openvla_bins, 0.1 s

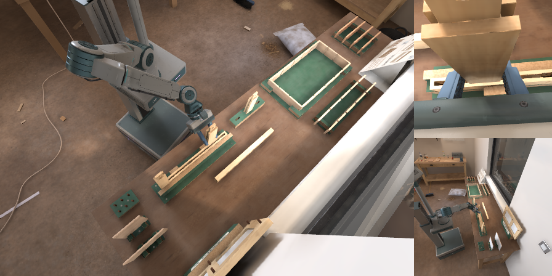R 15 4 949, 44 78 45, -75 59 -29, 45. Base. Camera 1041, 5 -39 -92

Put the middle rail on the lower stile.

115 139 123 128 128 128 80 128 128 128
